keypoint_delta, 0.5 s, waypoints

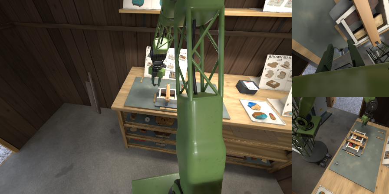R 76 544 743, 0 100 0, 84 0 -54, 40. Base. Camera 1534, 0 67 74, 100 0 0

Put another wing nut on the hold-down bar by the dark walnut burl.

R485509496597502441562455430 B500500500
